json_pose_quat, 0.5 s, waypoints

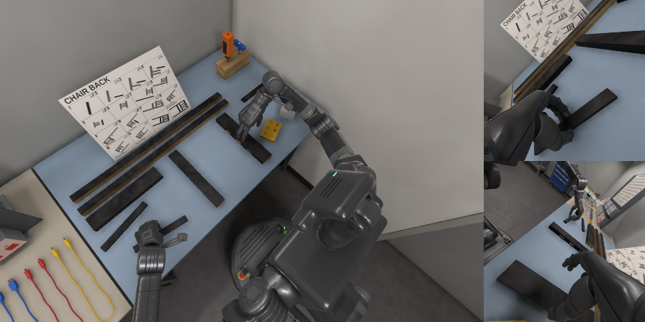R 479 -205 113, 0 1 -100, 1 100 1, 82, tips 15 -2 124, 24 95 126, 6 95 125, -10 40 66, -21 39 59. L 437 325 15, 1 -1 -100, -97 24 -2, 21, tips 15 -28 124, 23 -64 125, 6 -64 125, -10 -40 63, -21 -39 57. Base. Camera 175 234 930, 25 -35 -90, -71 -70 7
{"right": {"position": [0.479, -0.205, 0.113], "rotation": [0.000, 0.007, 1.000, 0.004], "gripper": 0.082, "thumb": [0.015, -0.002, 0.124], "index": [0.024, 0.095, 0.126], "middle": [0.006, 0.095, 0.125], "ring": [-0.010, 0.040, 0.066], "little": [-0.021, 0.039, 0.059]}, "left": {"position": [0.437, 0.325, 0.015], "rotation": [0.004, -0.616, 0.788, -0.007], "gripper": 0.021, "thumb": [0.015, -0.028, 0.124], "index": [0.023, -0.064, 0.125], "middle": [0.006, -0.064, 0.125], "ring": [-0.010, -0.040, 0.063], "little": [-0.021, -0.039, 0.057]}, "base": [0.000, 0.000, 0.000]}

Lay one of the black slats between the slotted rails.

{"right": {"rotation": [0.001, 0.002, 1.000, 0.001], "index": [0.024, 0.096, 0.126]}, "left": {"position": [0.437, 0.325, 0.035], "rotation": [0.004, -0.615, 0.789, -0.007], "gripper": 0.007, "thumb": [0.016, -0.043, 0.121], "index": [0.023, -0.058, 0.123], "middle": [0.006, -0.056, 0.122], "ring": [-0.010, -0.040, 0.058], "little": [-0.021, -0.039, 0.054]}}
